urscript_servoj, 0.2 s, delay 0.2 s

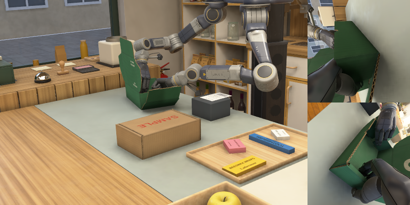R joints 40 57 -78 80 74 -68 -66, 530 -114 825, 27 -12 -96, -4 99 -14, 30, tips 15 28 124, 21 73 125, 4 72 125, -12 68 122, -28 68 109. L joints 68 45 -103 100 47 -26 -69, 532 115 834, 80 4 -60, -6 100 -1, 0, tips 13 -42 123, 19 -54 125, 5 -53 124, -10 -43 56, -22 -42 51. Torso joints 553. Base. Camera 957 1789 1338, -24 -93 -28, -96 26 -5
servoj([0.6988, 1.0005, -1.3674, 1.4022, 1.2969, -1.1808, -1.1500]) # right
rq_move(175) # right
set_thumb([0.015, 0.028, 0.124]) # right
set_index([0.021, 0.073, 0.125]) # right
set_middle([0.004, 0.072, 0.125]) # right
set_ring([-0.012, 0.068, 0.122]) # right
set_little([-0.028, 0.068, 0.109]) # right
servoj([1.1950, 0.7817, -1.8027, 1.7514, 0.8180, -0.4594, -1.2098]) # left
rq_move(255) # left
set_thumb([0.013, -0.042, 0.123]) # left
set_index([0.019, -0.054, 0.125]) # left
set_middle([0.005, -0.053, 0.124]) # left
set_ring([-0.010, -0.043, 0.056]) # left
set_little([-0.022, -0.042, 0.051]) # left
set_torso([0.553])
set_base([0.000, 0.000, 0.0000])

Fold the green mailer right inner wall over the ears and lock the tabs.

servoj([0.7270, 0.9789, -1.3423, 1.3832, 1.3488, -1.1839, -1.2244]) # right
rq_move(185) # right
set_thumb([0.016, 0.034, 0.122]) # right
set_index([0.021, 0.070, 0.124]) # right
set_middle([0.004, 0.069, 0.125]) # right
set_ring([-0.012, 0.066, 0.122]) # right
set_little([-0.028, 0.066, 0.109]) # right
servoj([1.2086, 0.7808, -1.8413, 1.7242, 0.8261, -0.4062, -1.2469]) # left
set_thumb([0.020, -0.073, 0.105]) # left
set_index([0.020, -0.035, 0.116]) # left
set_middle([0.005, -0.037, 0.115]) # left
set_ring([-0.011, -0.042, 0.056]) # left
set_torso([0.552])
set_base([0.000, 0.000, 0.0001])
